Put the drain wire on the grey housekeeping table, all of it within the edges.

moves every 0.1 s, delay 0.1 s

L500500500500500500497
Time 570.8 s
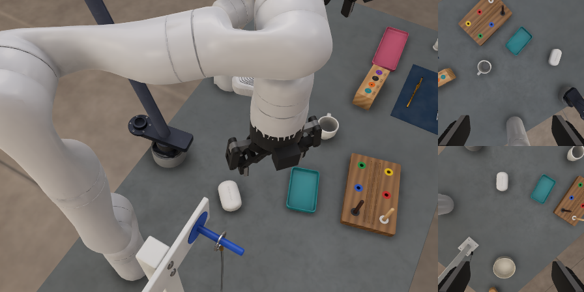C558 R523653335504600507596494526085e444591326 L559653421496599488412491453085e508591486

R497500500 L497498492498501500500
R491500500 L492494480496503499492
R487500500 L486490468493506499500
R485500501 L482487459491508498495
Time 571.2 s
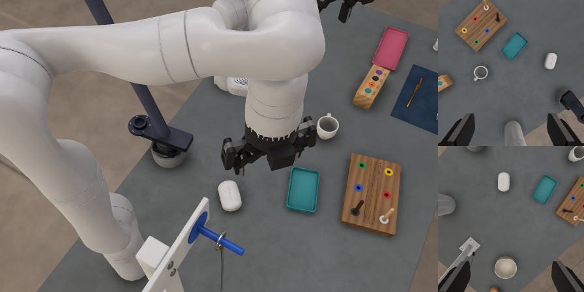C558 R521653335504600507596494526085e442591326 L557651415497599484411490456077e509591485

R482500501 L480485454489508498500
R480499501 L478485452489508498495
R480500500 L479484451489509498500
R479500500 L478485452489509499494
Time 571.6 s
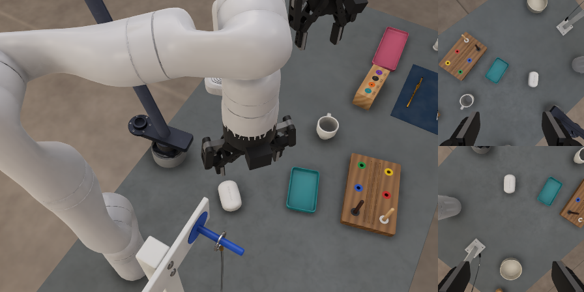C558 R513653335504600507596494526085e434592325 L548645395497595469406487470068e510591484

R477500501 L479484452488509499500
R476500501 L479484451488509498495
R475500501 L479484451488508498500
R475500501 L479484452488508498495
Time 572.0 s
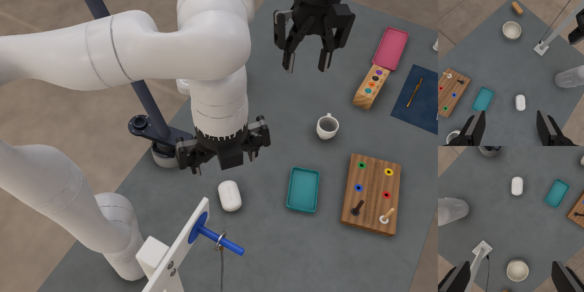C558 R502653335504600507596494526085e425594324 L539638373494589455402486485057e513591479

R475500501 L479485452488508498500
R475500501 L478484451488509498495
R475499501 L479484451488509498500
R475500501 L480484452488509499494
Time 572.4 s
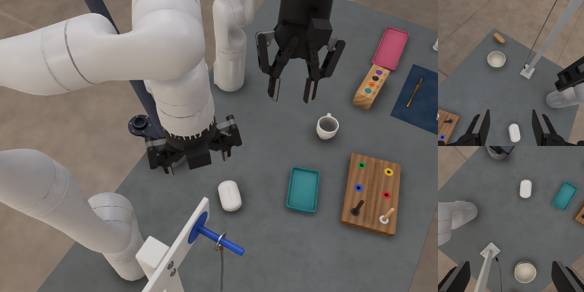C558 R491653336504600507596494526085e414596322 L529631352489580441401487501048e516592471

R476500501 L480484452488508499500
R477500500 L479484452488508498495
R478500500 L478485452488509498500
R480500501 L479485451488509498495
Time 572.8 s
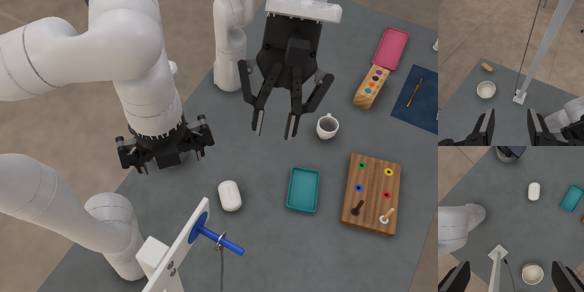C558 R481653336504600507596494526085e405600321 L520624331483570431402491515037e519593461

R481500501 L480485452489508498500
R482500500 L480484454489508499500e502509469
R485500500 L483486460490507499500e501509473
R486500501 L488490469492505499500
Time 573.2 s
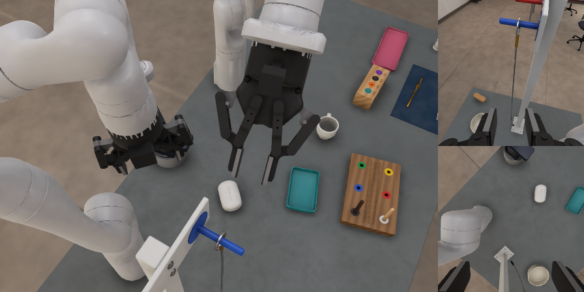C558 R472653336504600507596494526085e397604319 L510617309474558423405498530032e522598443

R491500501 L493494481494503499500
R496500500 L497497492497501500497
hold
L501500500
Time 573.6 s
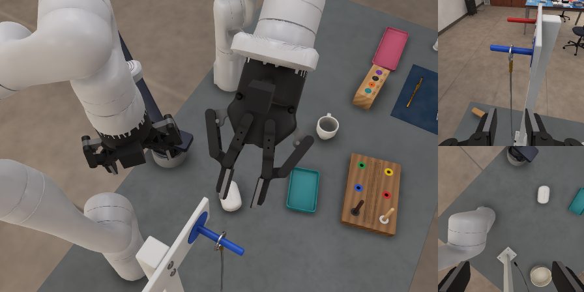C558 R469653336504600507596494526085e395605319 L508615303473555421405500533031e522600440

hold
hold
hold
L500501499
L497506491
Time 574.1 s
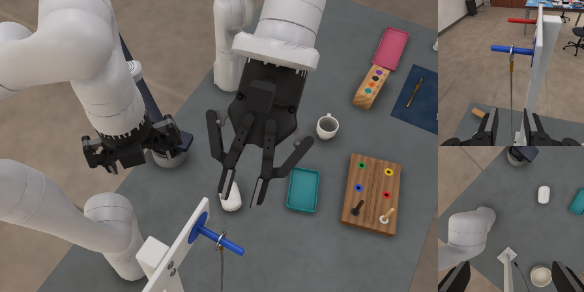C558 R469653336504600507596494526085e395605319 L508615303473554421405500533029e523600440

L494513482
L492519476
L491517475
L490515478
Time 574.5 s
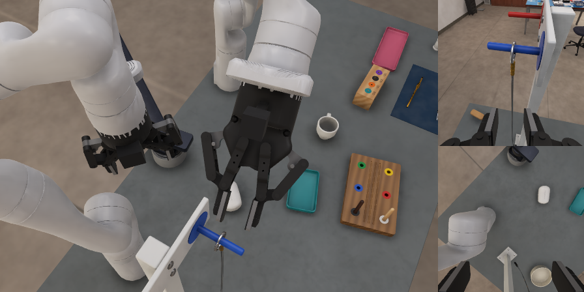C558 R469653336504600507596494526085e395605319 L506620297473555421405500532029e522602434

L493514481
L496510484
L496507488
L497504493
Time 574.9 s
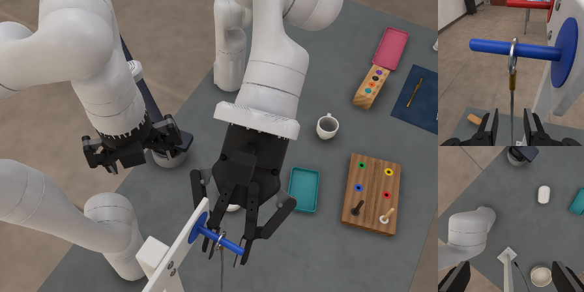C558 R469653336504600507596494526085e395605319 L503626288473555421405500533029e521607426

hold
L500500500
L501500500500500500471
hold
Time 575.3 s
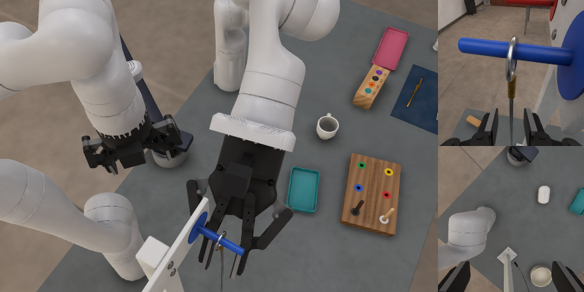C558 R469653336504600507596494526085e395605319 L502627286473554421405500533029e521607425

hold
hold
hold
hold
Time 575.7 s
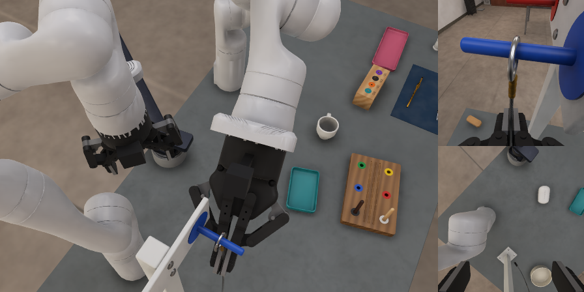C558 R469653336504600507596494526085e395605319 L502627286473555421405500533002e521608424

hold
hold
L500497500
L502495499
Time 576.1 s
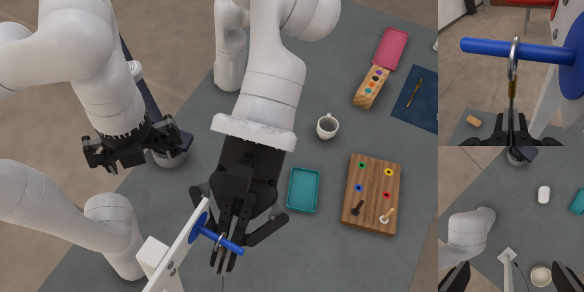C558 R469653336504600507596494526085e395605319 L502627286473555421405500533002e521608424

L507496496
L512499493
L516501491
L516500490
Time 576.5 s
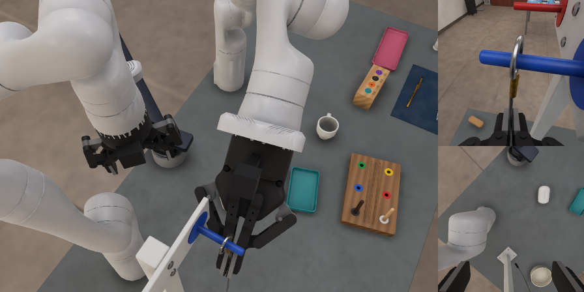C558 R469653336504600507596494526085e395605319 L506626284473555421405500532002e523611420

L516499490
L515500491
L508500495
L502499498
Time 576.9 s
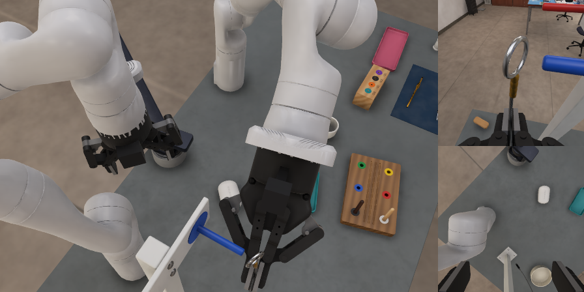C558 R469653336504600507596494526085e395605319 L512626281473555421405500533002e526615415

hold
hold
L500501500
hold
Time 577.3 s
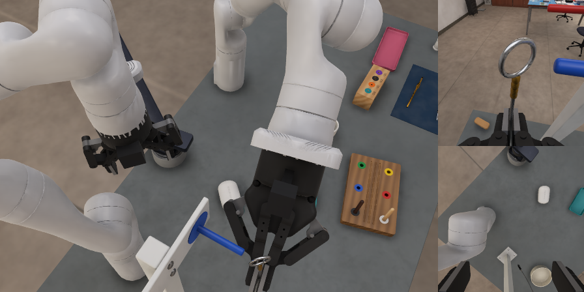C558 R469653336504600507596494526085e395605319 L513626280473555421405500533002e526616414

hold
hold
hold
hold
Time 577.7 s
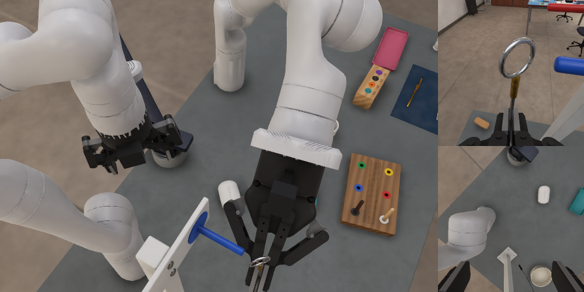C558 R469653336504600507596494526085e395605319 L513626280473555421405500533002e526616414

hold
hold
hold
hold
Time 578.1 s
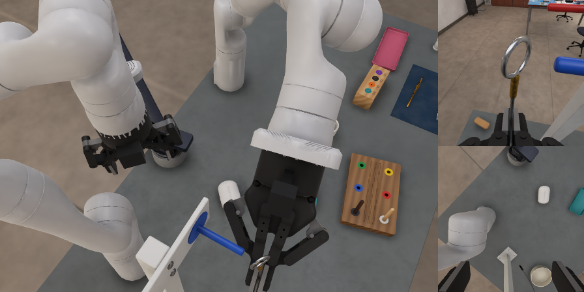C558 R469653336504600507596494526085e395605319 L513626280473555421405500533002e526616414

hold
hold
hold
hold
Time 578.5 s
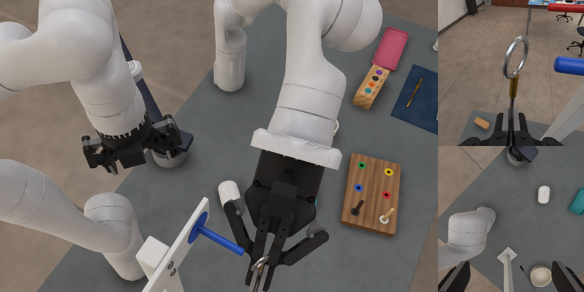C558 R469653336504600507596494526085e395605319 L513626280473555421405500533002e526616414

hold
hold
hold
hold
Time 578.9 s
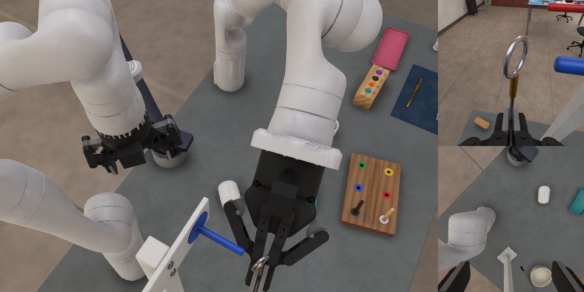C558 R469653336504600507596494526085e395605319 L513626280473555421405500533002e526616414

hold
hold
L508506508
L516513517502499501500
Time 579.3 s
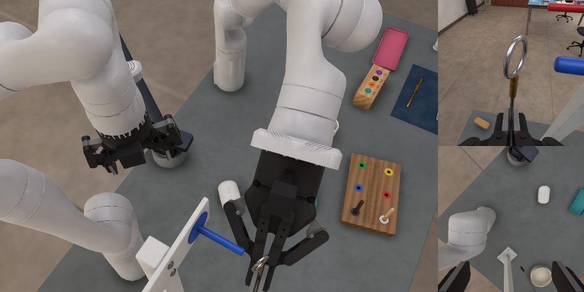C558 R469653336504600507596494526085e395605319 L513626280473555421405500533002e526616414

L525519524503498503500
L525523529504498504500
L524524530505496507500
L519523529508493510500
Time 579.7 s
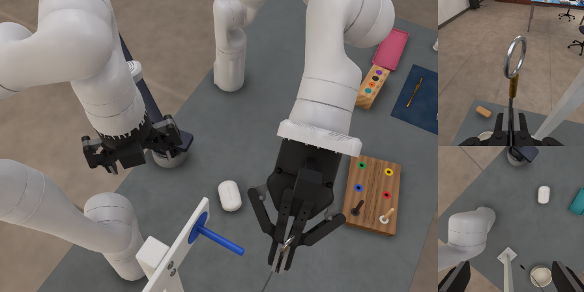C558 R469653336504600507596494526085e395605319 L522634290473556422405495530002e531607428

L514523526510491512500
L512521523509490512500
L510520522509491512500
L510519522509491512500
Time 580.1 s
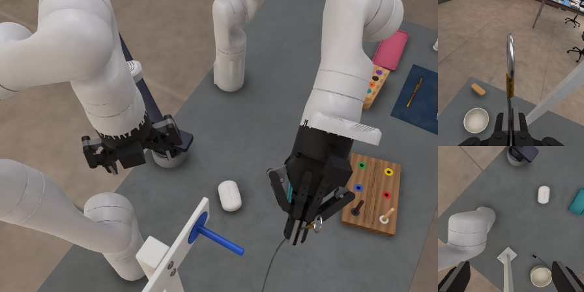C558 R469653336504600507596494526085e395605319 L529643301472560425404476516002e533603438

L510519522509490513500
L510519522509490512500
L509520521509491512500
L510520521509490512500
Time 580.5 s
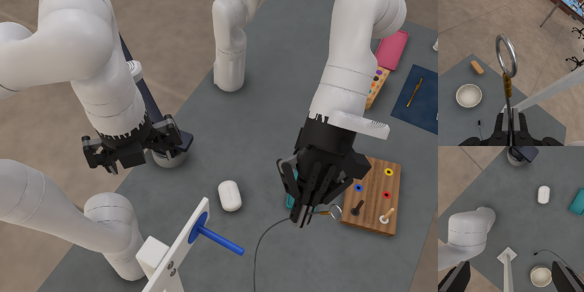C558 R469653336504600507596494526085e395605319 L533652311471564429410457497002e533600443

L509520522508490512500
L508519522508490512500
L508521522508489511500
L508521522508488511500
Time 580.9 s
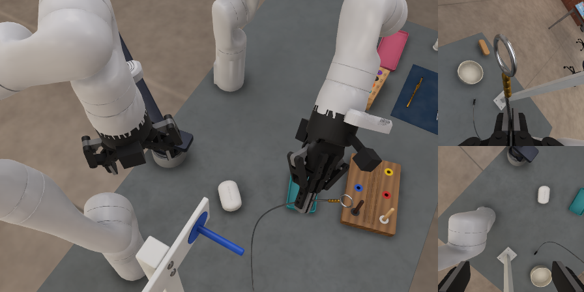C558 R469653336504600507596494526085e395605319 L537661321470567433421442478002e533599448

L507520521508488511500
L507523521508488511500
L508522522508489510500
L507521522508489510500
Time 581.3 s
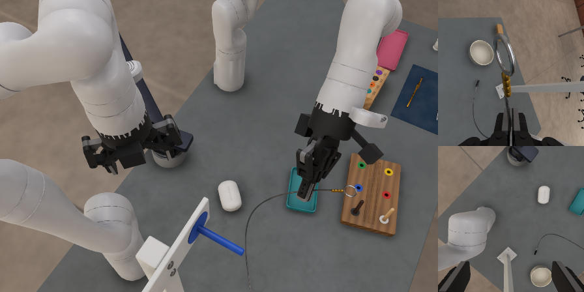C558 R469653336504600507596494526085e395605319 L540670330470570435438434457002e532597452

L507522522508488511500
L507522521508488511500
L507521521508488511500
L507521522508488511500
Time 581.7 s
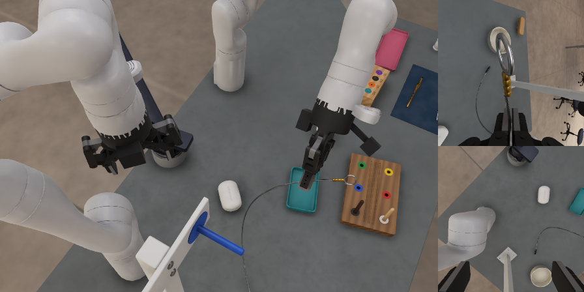C558 R469653336504600507596494526085e395605319 L543680340470572438459431440002e531596455

L508521522508488510500
L507522522508488510500
L506522522508488511500e500500499
L508521522508488511500
